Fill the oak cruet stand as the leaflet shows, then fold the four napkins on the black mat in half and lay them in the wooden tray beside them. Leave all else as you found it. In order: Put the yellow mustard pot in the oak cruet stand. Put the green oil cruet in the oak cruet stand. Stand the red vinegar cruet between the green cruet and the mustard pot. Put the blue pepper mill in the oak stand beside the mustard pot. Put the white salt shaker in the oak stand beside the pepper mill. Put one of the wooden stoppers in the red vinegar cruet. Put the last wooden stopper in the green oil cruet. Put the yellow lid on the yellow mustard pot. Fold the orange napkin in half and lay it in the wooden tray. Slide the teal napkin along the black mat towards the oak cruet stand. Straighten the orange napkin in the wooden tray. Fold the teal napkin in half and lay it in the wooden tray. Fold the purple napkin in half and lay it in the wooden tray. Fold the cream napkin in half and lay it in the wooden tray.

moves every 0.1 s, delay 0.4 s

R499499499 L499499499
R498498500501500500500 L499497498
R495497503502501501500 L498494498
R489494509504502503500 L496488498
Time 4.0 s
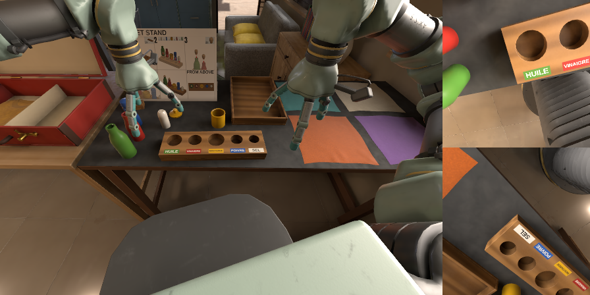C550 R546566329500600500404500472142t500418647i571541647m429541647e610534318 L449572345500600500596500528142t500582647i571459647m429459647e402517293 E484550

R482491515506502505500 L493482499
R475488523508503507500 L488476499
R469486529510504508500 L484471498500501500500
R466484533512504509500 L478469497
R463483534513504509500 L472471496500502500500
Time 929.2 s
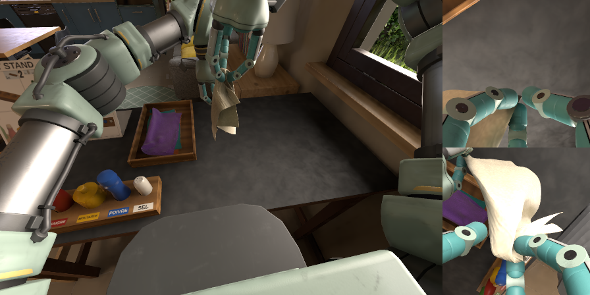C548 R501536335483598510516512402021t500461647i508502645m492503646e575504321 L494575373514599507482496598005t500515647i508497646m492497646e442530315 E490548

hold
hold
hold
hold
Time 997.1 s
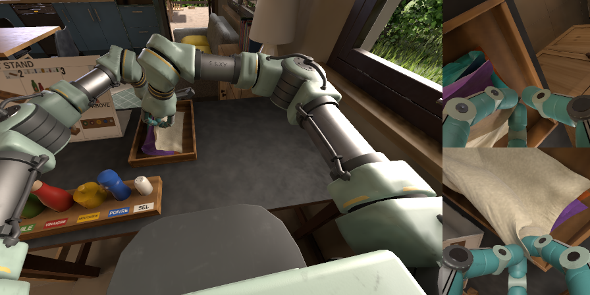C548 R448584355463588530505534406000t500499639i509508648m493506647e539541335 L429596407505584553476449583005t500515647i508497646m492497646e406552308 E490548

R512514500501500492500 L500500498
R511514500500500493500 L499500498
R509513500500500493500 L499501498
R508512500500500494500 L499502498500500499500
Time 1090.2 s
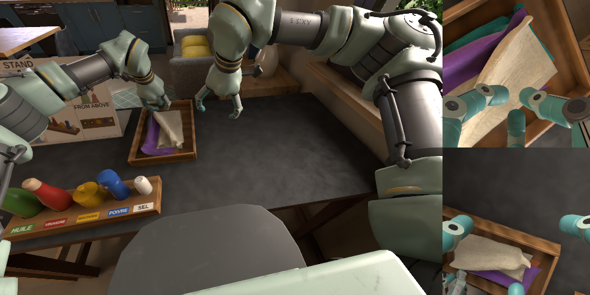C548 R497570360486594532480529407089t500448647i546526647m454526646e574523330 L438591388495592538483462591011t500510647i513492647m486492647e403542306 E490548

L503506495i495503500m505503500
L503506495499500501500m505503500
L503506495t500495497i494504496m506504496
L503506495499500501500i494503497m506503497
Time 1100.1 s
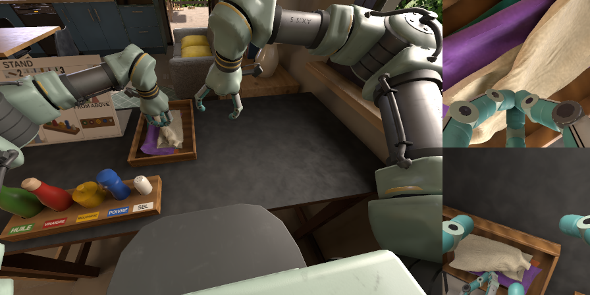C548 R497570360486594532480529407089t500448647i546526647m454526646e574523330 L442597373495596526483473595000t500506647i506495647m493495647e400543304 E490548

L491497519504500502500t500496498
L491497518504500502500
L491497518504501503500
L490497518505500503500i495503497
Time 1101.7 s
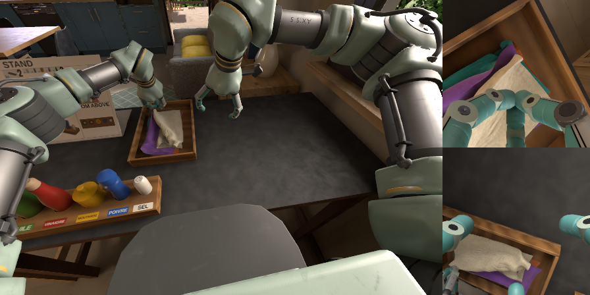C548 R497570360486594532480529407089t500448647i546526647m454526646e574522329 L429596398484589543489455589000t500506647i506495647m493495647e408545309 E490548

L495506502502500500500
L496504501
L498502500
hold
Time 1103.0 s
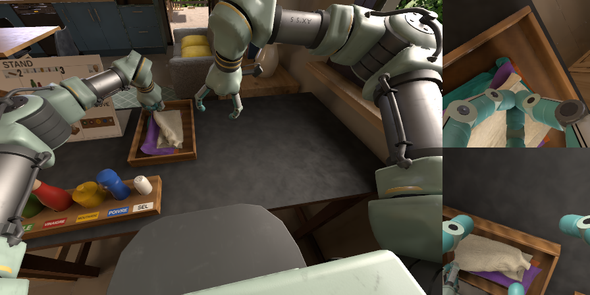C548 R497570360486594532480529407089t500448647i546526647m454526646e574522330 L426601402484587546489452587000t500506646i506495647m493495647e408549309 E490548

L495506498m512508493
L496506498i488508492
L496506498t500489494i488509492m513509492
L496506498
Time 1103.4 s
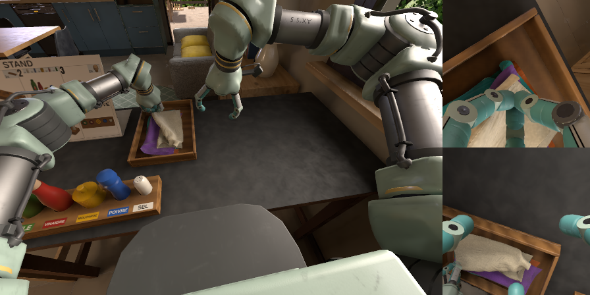C548 R497570360486594532480529407089t500448647i546526647m454526646e574522329 L424603401484587546489452587000t500505647i506495647m494495647e407550309 E490548

L496505498
L497504499
L498502499
hold
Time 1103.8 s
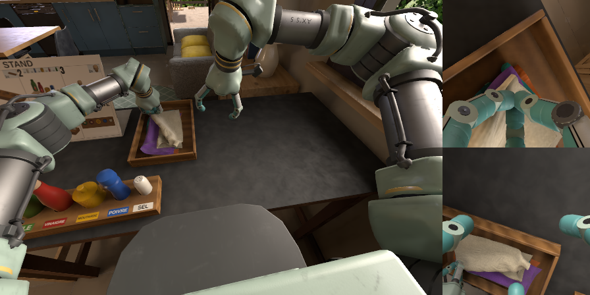C548 R497570360486594532480529407089t500448647i546526647m454526646e574522329 L423606401484587546489452587000t500505647i506495647m494495647e406552308 E490548

L500498498
L500494498
L500490497
L501485497501500499500
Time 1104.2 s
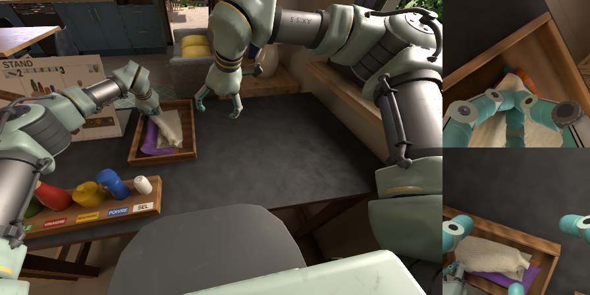C548 R497570360486594532480529407089t500448647i546526647m454526646e574522329 L422607401484587546489452587000t500505647i506495647m494495647e406553308 E490548

L501483497501500498500
L501481497
L500481496500500498500
L500481496
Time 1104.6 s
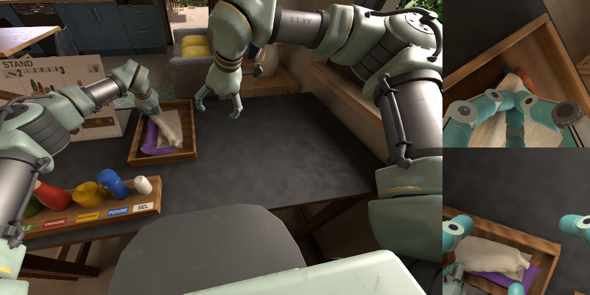C548 R497570360486594532480529407089t500448647i546526647m454526646e574522329 L422605401484587546489452587000t500505647i506495647m494495647e405551308 E490548

L500481497500500498500
L501480497500500498500t500493496i491507494m509507494
L501480497t500496498i495504497m505504497
L501481496499500498500t500497498
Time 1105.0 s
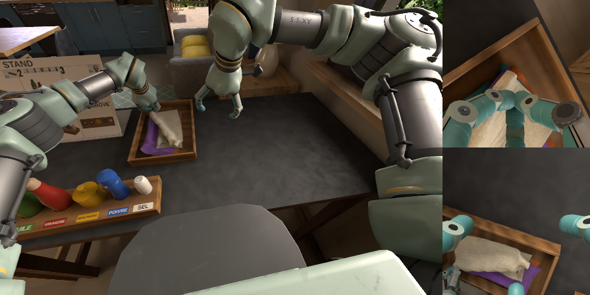C548 R497570360486594532480529407089t500448647i546526647m454526646e574522329 L422600400486587547488452587000t500505647i506495647m494495647e404548307 E490548

L501481496m505503497
L500481497500500498500
L501482497500500498500i495503497
L500485497
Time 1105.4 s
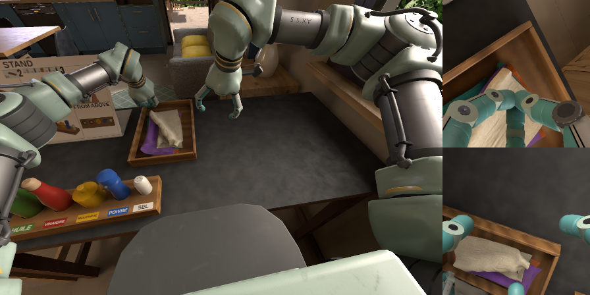C548 R497570360486594532480529407089t500448647i546526647m454526646e574522329 L423594400487588546487452587000t500506647i506495647m493495647e403545307 E490548

L500488497m505503497
L500493498
hold
hold
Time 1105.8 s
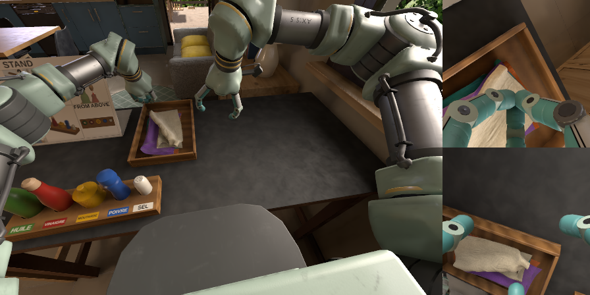C548 R497570360486594532480529407089t500448647i546526647m454526646e574522329 L423589399489588546486453587000t500506647i507495647m493495647e403542306 E490548

hold
R501499498t500491500i507504500m493504500 L501497498t500503500i501500500m499499500
R503498498t500483500i514508500m486508500 L501496496t500532507i526485507m474485507
R505497497t500475499i521512500m479512500 L502494494t500564504i554469504m446469504
R507496496t500480500i520511500m480511500 L502492493499500499500t500563500i561465498m439465498
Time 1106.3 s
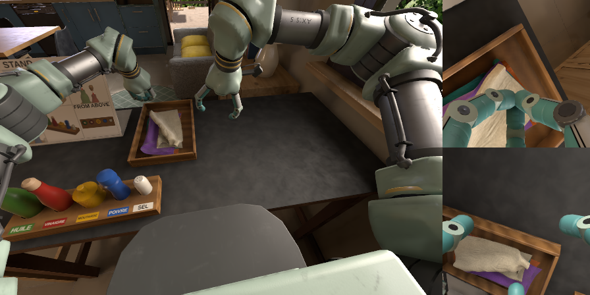C548 R497570360486594532480529407089t500448647i546526647m454526646e574522330 L423587399489588546486453587000t500506647i507495647m493495647e403541306 E490548

R510496495t500489500 L503488491t500548493
R512496494500499500500t500493500 L504485489499500499500t500524493
R515495493m499501500 L505482486499500499500
R517495493500499499500t500499500 L506481485498500499500
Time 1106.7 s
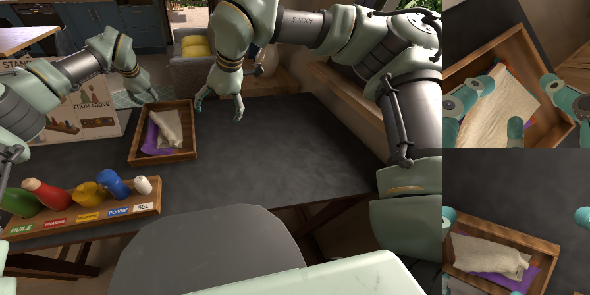C548 R498570359486594533480529407136t500424647i566538647m434538647e575522329 L423586398490588546486453587101t500560653i549471654m450470654e402540306 E490548

R518494493t500501500 L506481485498500499500t500500499i501500499m500501499
R518494493501499499500 L506480484498500499500t500498500
R517494492 L505480484498500499500
R517494492500499499500 L505480484498500498500m499500500
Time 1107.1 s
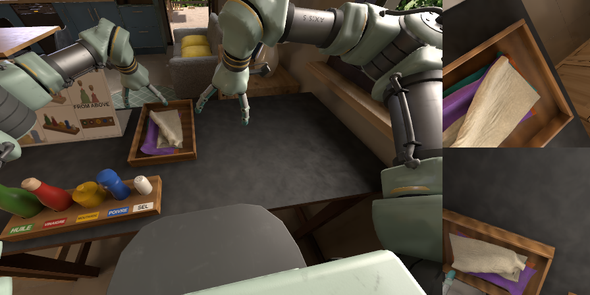C548 R502569358486594532480529406142t500417647i571541647m429541647e579522328 L424581395491589545485454588142t500584647i571458647m429458647e400537304 E490548

R517494492500499499500 L505480484
R518494492 L506480484
R518494492500499499500 L506480484498500499500
R518494492 L506481483
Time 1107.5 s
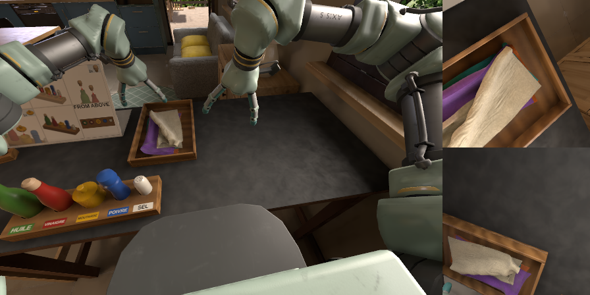C548 R508567356487593533482530407142t500418647i571541647m429541647e584521325 L426575390492590543484456589142t500582646i571459646m429459646e399533302 E490548

R518494491500499499500 L506482482498500499500
R517494490500499499500 L506483481
R517494489 L506484480498500499500
R517494489500499499500 L506484479e496495497
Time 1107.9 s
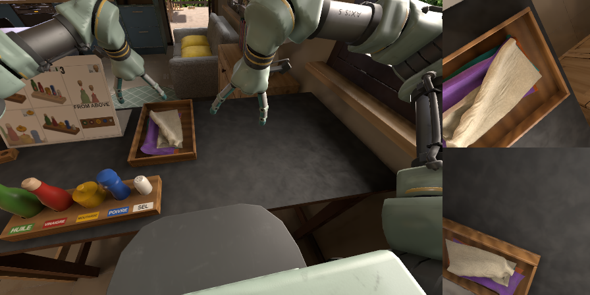C548 R514566354487594533483530406142t500418647i571541647m429541647e590520323 L428569385493591541484458589142t500582646i571459646m429459647e397529301 E490548

R517494489500499498500 L507485478e496495497
R517493489 L507485478499500500500
R517494488499499498500 L506486478498500500500
R517494488 L506485478
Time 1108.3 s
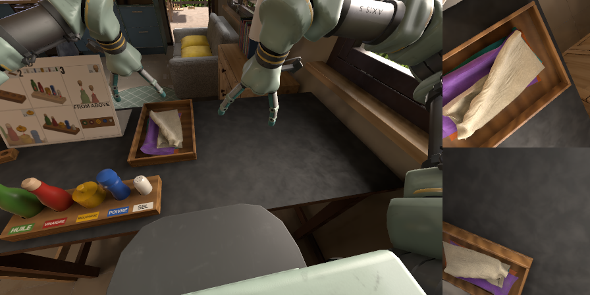C548 R519564351488594533484531406142t500418647i571541647m429541647e595520320 L430565379494592540484460590142t500582646i571459646m429459647e395526298 E490548

R517494488499499499500 L507485478
R517493488 L507485478499500499500
R517493488499499499500 L507485478498500499500
R517494488 L507485478
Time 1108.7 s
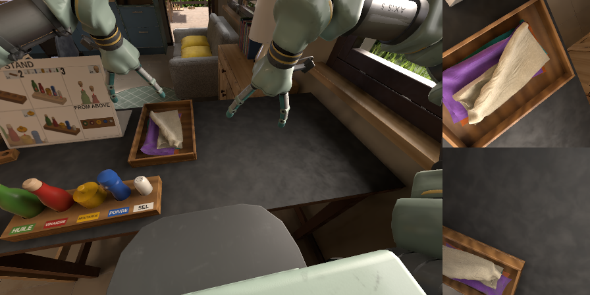C548 R525563347489594532486530406142t500418647i571541647m429541647e600519317 L432561373494592538484461591142t500582646i571459646m429459647e393524296 E490548

R517494489500499498500 L507486478
R517494488 L506485478499500500500
R517494488500499499500 L506486478498500500500
R516494488499499499500 L506486478
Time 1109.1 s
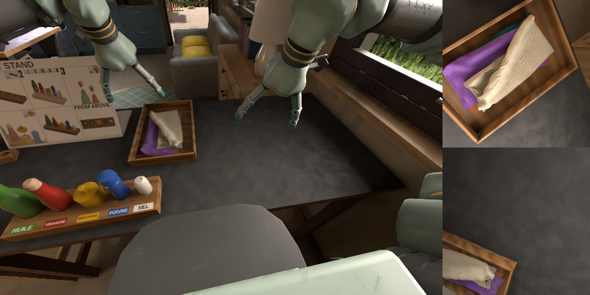C548 R530561344490594531487530405142t500418647i571541647m429541647e604519313 L435556366495593537483463591142t500582646i571459646m429459647e392520294 E490548

R515494489499499499500 L506486479
R514494490 L506488481499500500500
R511495492500499499500 L504489484499500500500
R509496493 L503491487
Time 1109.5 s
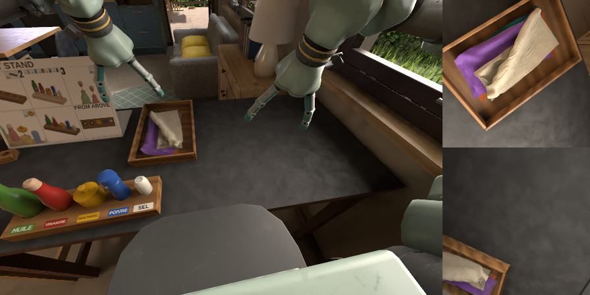C548 R536560341490595531488530405142t500418647i571541647m429541647e609519310 L437552359495593536483464592142t500582646i571459646m429459647e391517291 E490548

R506497495 L502494491
R504498496 L502496494
L501497496
hold
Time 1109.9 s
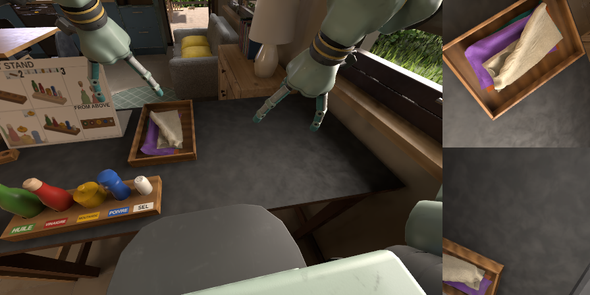C548 R540558338491595531490530405142t500418647i571541647m429541647e612519307 L439549354495594535483465592142t500582646i571459646m429459647e391514290 E490548

hold
hold
hold
hold
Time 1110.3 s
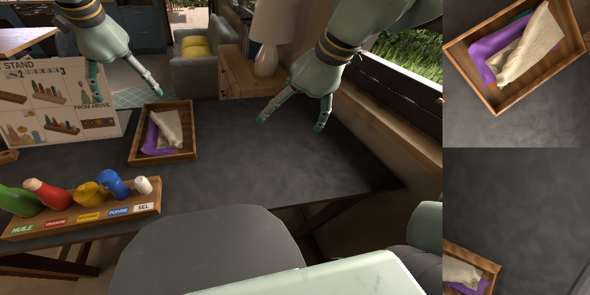C548 R541558338491595531490530405142t500418647i571541647m429541647e613519306 L439548353495594534483465592142t500582646i571459646m429459647e390513289 E490548

hold
hold
hold
hold
hold
hold
R500498499
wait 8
L499499499
hold
hold
L499499499 E508499
E531498
E563496
E597494
E620492
L499499499 E629492
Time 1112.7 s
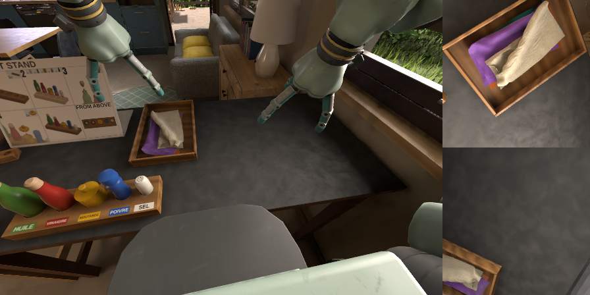C548 R542558337491595531489530405142t500418647i571541647m429541647e614519305 L440548353495594534484465592142t500582646i571459646m429459647e391513290 E492548

E620492
E597494
E561496
hold
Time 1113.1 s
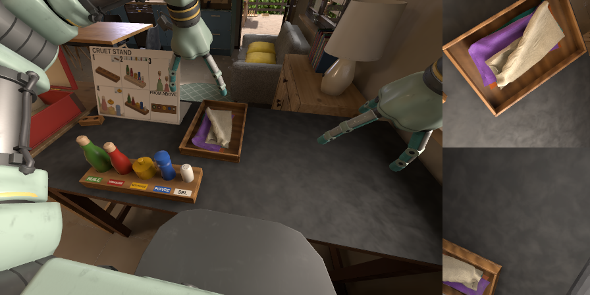C547 R576560315503595532457530415142t500418647i571541647m429541647e632521260 L485550365507594534517465592142t500582646i571459646m429459647e418515323 E518546

hold
hold
hold
hold
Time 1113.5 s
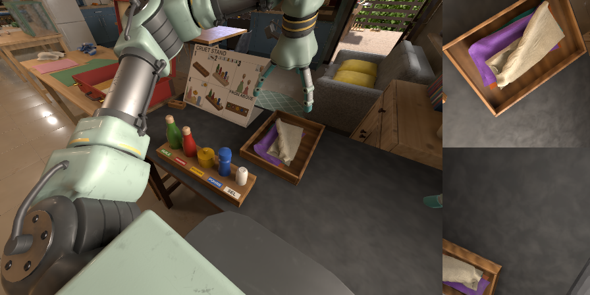C545 R605558272516595528424530442142t500418647i571541647m429541647e632520198 L545548356521594528555465576142t500582646i571459646m429459647e465514347 E537545

hold
hold
hold
hold
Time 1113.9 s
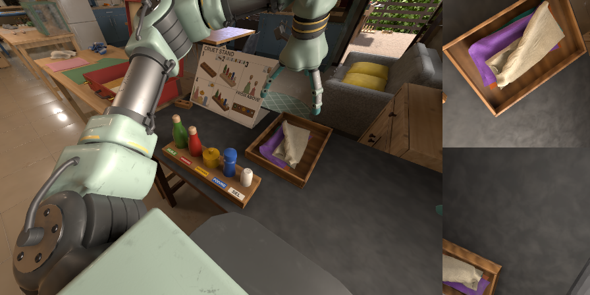C545 R607559267517595527422530445142t500418647i571541647m429541647e630520193 L550548354522594527558465574142t500582646i571459646m429459647e470514348 E538545

hold
hold
hold
hold
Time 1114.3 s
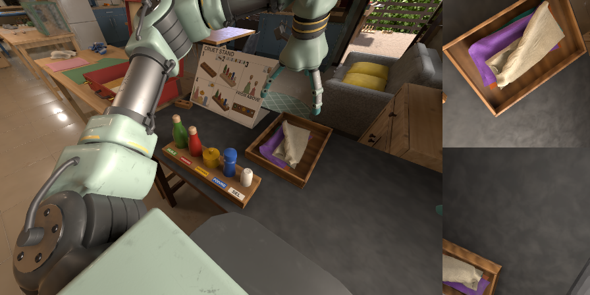C545 R607559267517595527422530445142t500418647i571541647m429541647e630520193 L550548354522594527558465574142t500582646i571459646m429459647e470514348 E538545

hold
hold
hold
hold
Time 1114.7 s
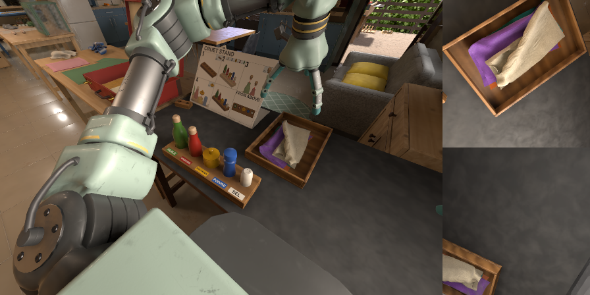C545 R607559267517595527422530445142t500418647i571541647m429541647e630520193 L550548354522594527558465574142t500582646i571459646m429459647e470514348 E538545

done
